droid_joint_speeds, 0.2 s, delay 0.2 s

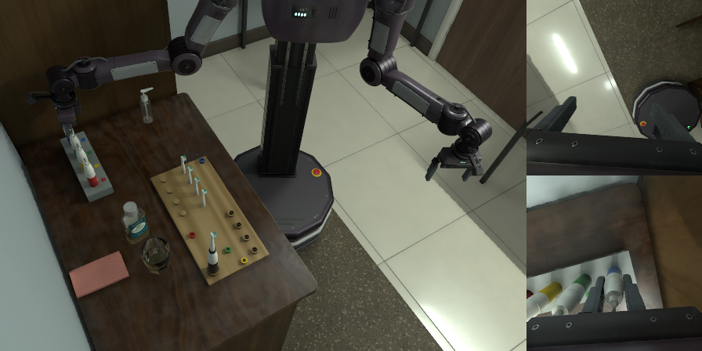R joints 4 24 76 66 -11 -82 5, 198 -738 98, 3 -13 -99, -95 -32 1, 26. L joints 0 0 37 96 1 -97 -38, 375 456 106, 0 0 -100, 0 -100 0, 110. Torso joints 842. Base. Camera 1217 -239 1256, -59 8 -80, 4 100 7

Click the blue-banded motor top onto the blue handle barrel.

[-0.01, 0.00, -0.02, -0.07, 0.01, 0.07, 0.00, 0.88, 0.00, 0.00, 0.00, 0.00, 0.00, 0.00, 0.00, 0.00, 0.000, 0.000, 0.000, 0.00]
